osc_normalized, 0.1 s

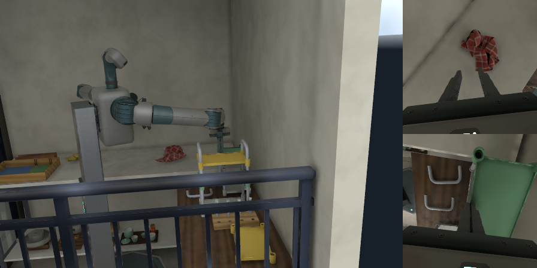R 681 -44 235, 4 -2 -100, 94 -35 4, 2. L 370 547 324, 40 17 -90, 41 -91 0, 46. Base. Camera -284 -1939 972, 39 88 -27, 91 -41 -5

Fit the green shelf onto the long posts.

[0.002, 0.000, -0.007, 0.000, 0.000, 0.000, 1.00, 0.000, 0.000, 0.000, 0.000, 0.000, 0.000, 0.28, 0.000, 0.000, 0.000]
